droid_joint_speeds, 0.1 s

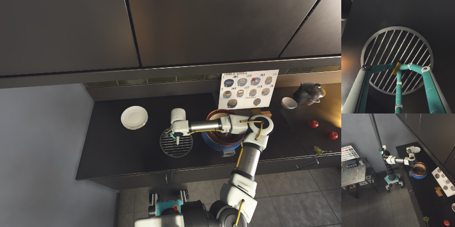R joints 105 39 -106 125 93 -78 85, 486 -90 922, 0 1 -100, 100 -2 0, 5, tips 0 -13 198, 5 5 197, -3 6 197. Torso joints 339. Base. Head -6 56. Camera 88 -14 1852, 55 -5 -83, -10 -100 0

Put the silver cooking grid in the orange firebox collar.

[0.21, 0.06, 0.19, -0.01, 0.32, -0.20, -0.09, 0.82, 0.000, 0.000, 0.000, 0.012, 0.002, 0.004, -0.016, -0.007, 0.010, 0.000, 0.000, 0.000, 0.00, 0.00, 0.00]
